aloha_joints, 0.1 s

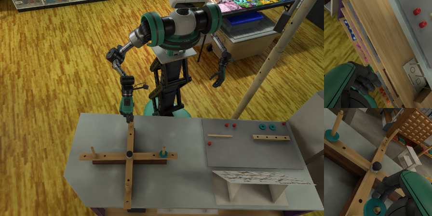R joints -25 41 34 123 37 -75 24, 364 -476 1042, 2 1 -100, 91 -41 2, 36, tips 15 20 124, 23 70 126, 6 73 125, -10 43 56, -22 42 51. L joints -53 25 21 132 65 -56 61, 238 217 946, 12 -90 -41, -59 -40 70, 52, tips 15 -13 124, 21 -80 125, 4 -81 125, -12 -80 121, -27 -83 110. Torso joints 411. Base. Camera 1030 -668 2077, -51 30 -80, 42 91 8
[-0.925, 0.433, 0.359, 2.305, 1.140, -0.971, 1.071, 0.55, 0.015, -0.013, 0.124, 0.021, -0.080, 0.125, 0.004, -0.081, 0.125, -0.012, -0.080, 0.121, -0.027, -0.083, 0.110, -0.439, 0.720, 0.597, 2.143, 0.650, -1.310, 0.415, 0.37, 0.015, 0.020, 0.124, 0.023, 0.070, 0.126, 0.006, 0.073, 0.125, -0.010, 0.043, 0.056, -0.022, 0.042, 0.051, 0.411, 0.000, 0.000, 0.000]

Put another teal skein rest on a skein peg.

[-0.926, 0.433, 0.359, 2.305, 1.141, -0.970, 1.070, 0.55, 0.015, -0.013, 0.124, 0.021, -0.080, 0.125, 0.004, -0.082, 0.125, -0.012, -0.080, 0.122, -0.027, -0.082, 0.109, -0.419, 0.745, 0.579, 2.117, 0.667, -1.337, 0.418, 0.21, 0.015, 0.032, 0.122, 0.023, 0.065, 0.125, 0.006, 0.065, 0.123, -0.010, 0.043, 0.056, -0.022, 0.042, 0.051, 0.411, 0.000, 0.000, 0.000]
